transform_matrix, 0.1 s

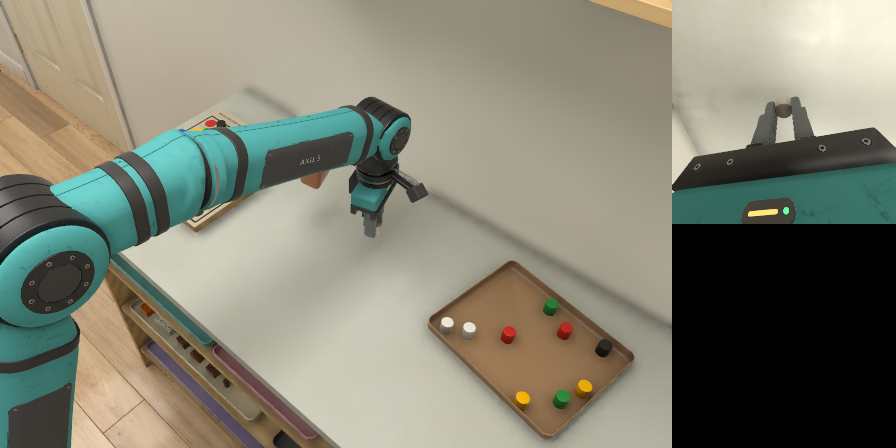R 765 248 80, 0 -1 -100, -79 -62 0, 20. Camera 364 -394 886, 31 61 -73, 89 -45 0
matrix: 0.616 -0.788 0.005 0.765 -0.788 -0.616 -0.007 0.248 0.009 0.001 -1.000 0.080; gripper: 0.020

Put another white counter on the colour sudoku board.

matrix: 0.639 -0.769 0.000 0.739 -0.769 -0.639 0.004 0.315 -0.003 -0.002 -1.000 0.080; gripper: 0.012
